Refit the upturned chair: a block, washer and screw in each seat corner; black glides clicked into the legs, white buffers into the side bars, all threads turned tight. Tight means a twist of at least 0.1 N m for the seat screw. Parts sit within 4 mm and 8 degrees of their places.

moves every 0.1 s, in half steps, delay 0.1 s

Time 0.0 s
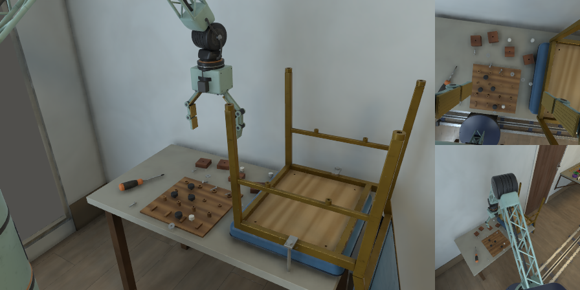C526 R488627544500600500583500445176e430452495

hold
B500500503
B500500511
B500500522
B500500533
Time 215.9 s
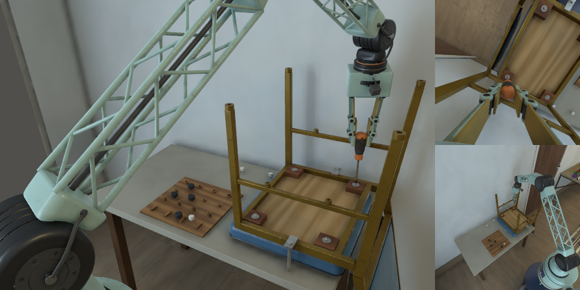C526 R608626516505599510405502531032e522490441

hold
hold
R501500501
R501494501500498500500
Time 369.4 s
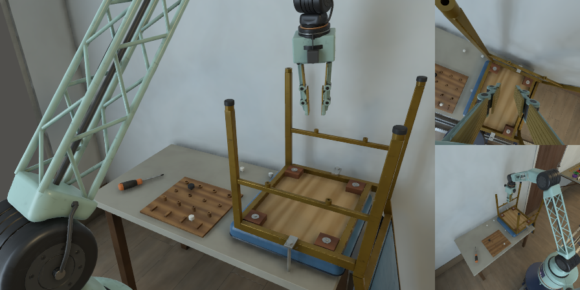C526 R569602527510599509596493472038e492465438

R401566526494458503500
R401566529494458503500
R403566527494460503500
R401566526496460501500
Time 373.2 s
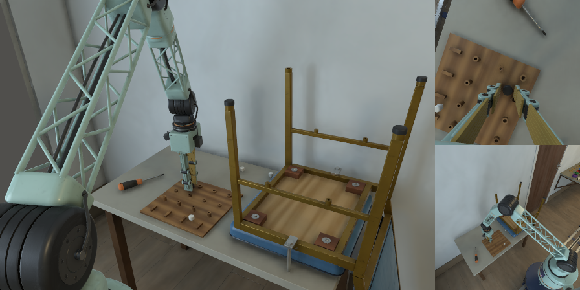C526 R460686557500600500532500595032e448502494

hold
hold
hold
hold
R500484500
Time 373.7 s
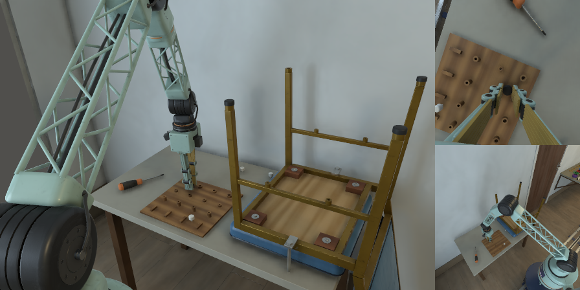C526 R460686557500600500532500595025e448502494

R503462500
R515434502
R532420506
R549408509499498501500
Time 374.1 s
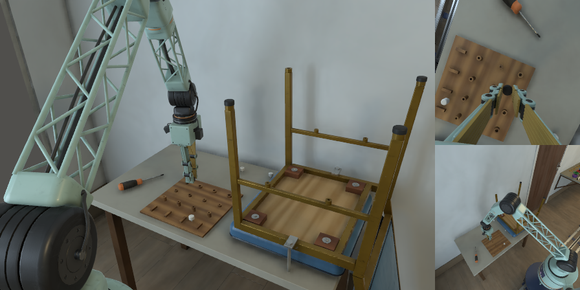C526 R462676558500600501532499595025e448497490

R563404512
R572402513
R573402514500498500500
R573402511
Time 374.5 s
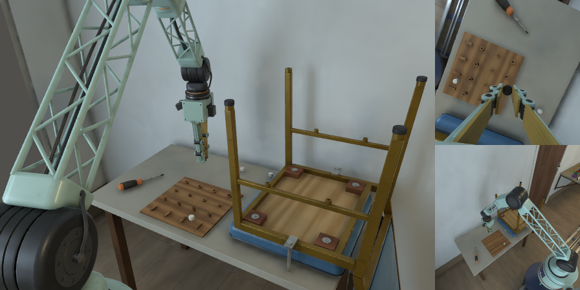C526 R476654560499600501531500595025e454486481

R573402511
R573404511501498499500
R574404513
R576404512
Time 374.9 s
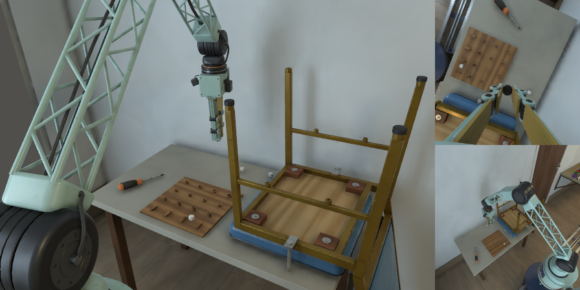C526 R491633563499600502529498596025e460479472

R577406510
R576406509
R578408507499500499500
R579410506
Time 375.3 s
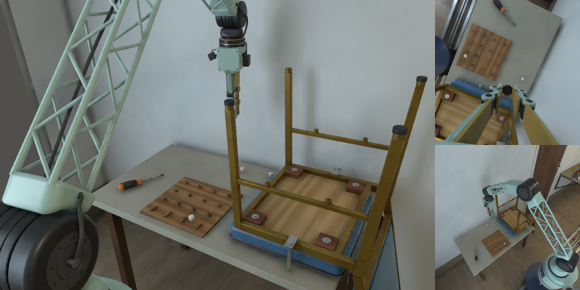C526 R508611565499600502529498596025e467475466

R580410505
R580408505499502499500
R582408506
R583412505499502499500
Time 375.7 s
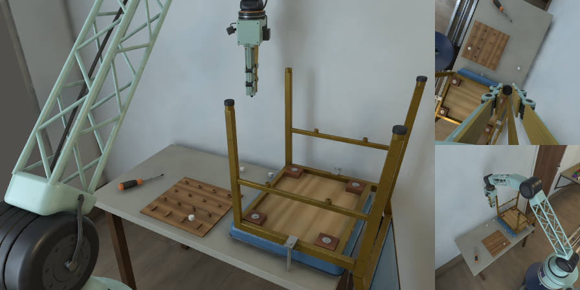C526 R525591566499600502530499596025e474475463

R583414502499502499500
R581418502499502499500
R575424502497502497500
R558446501497502497500
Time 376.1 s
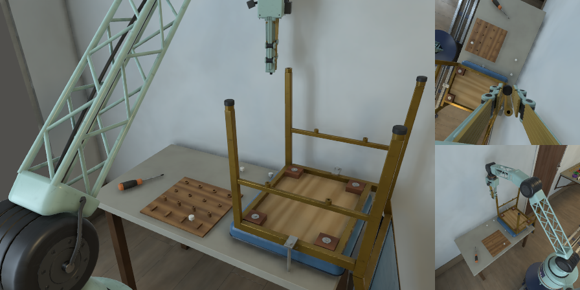C526 R543571566499600501531499595025e483480463

R537466501
R518486502
hold
hold
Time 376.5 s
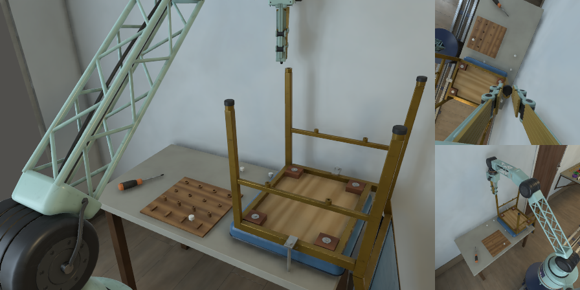C526 R550565566499600500531500595025e488486466

hold
R511502498
R523504492
R527508491
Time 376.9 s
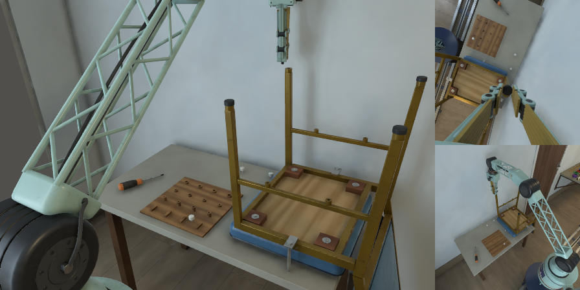C526 R551565566500600500531500595025e488486466

R523510492
R516510496
R507510499
R503508500
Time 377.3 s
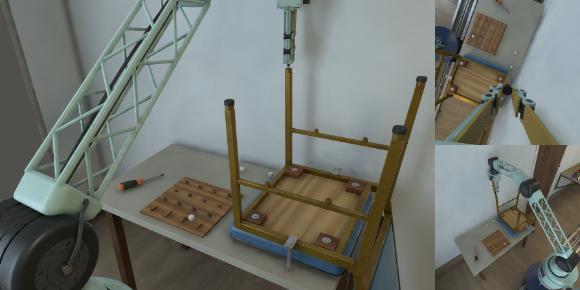C526 R556567564499600500531500595025e492488466

R500508500
R500506500
R500506500
R500506500
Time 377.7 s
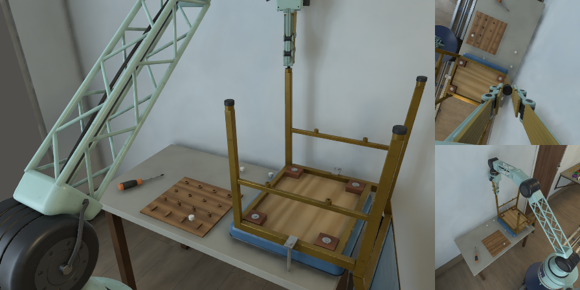C526 R556568564500600500531500595025e492488466

R500506500
hold
R500502500
hold
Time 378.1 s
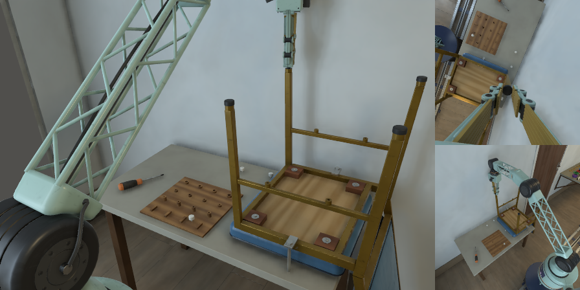C526 R556569564500600500531500595025e492488466

hold
R500506500
R500512500
R500514500
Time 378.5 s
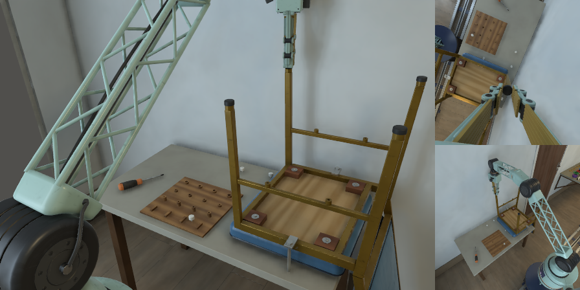C526 R556570564500600500531500595025e491488465

R500512500
R500516500
R501520501
R501522501
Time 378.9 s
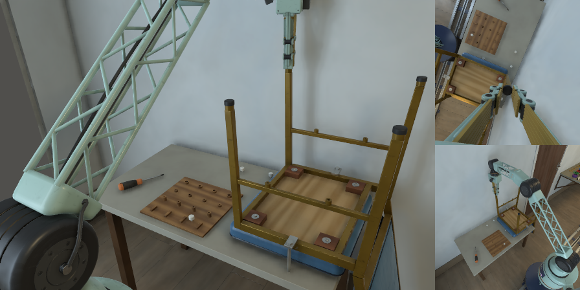C526 R556571564500600500531500595025e491487465

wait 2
R501524501
R501528501
R501530501
R501532501
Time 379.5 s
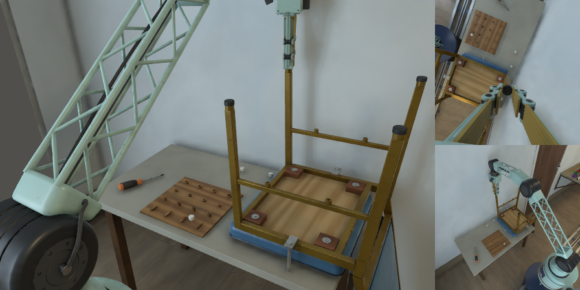C526 R556571564500600500531499595025e491487465

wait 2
R501534501
R500536500
R500538500
R501538501
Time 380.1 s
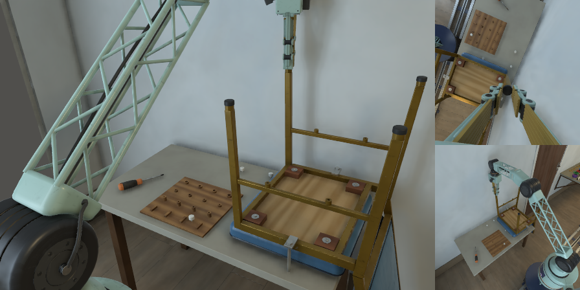C526 R556571564500600501531499595025e491487465

hold
hold
R500520500
R500506500
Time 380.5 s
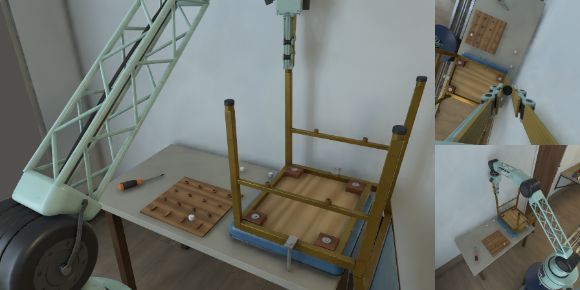C526 R556571564500600500532500595025e491488465

R500500500
R500498500
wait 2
R500498500500500500513
hold
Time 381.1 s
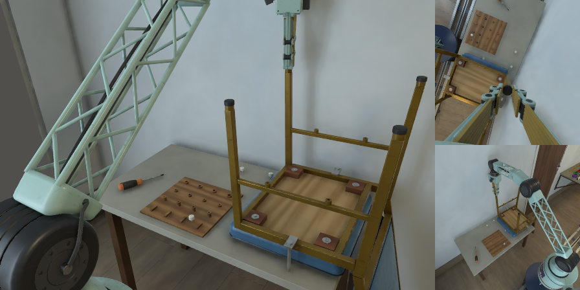C526 R556571564500600500532500595025e491488465

hold
hold
hold
hold
R500484500
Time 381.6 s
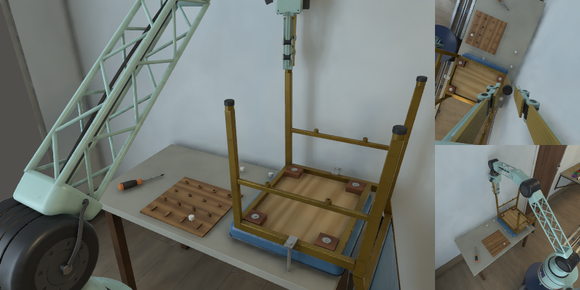C526 R556571564500600500532500595038e491488465

R499468501500500500493
R484464509501498501500
R468474521501494501500
R452494531500490503500
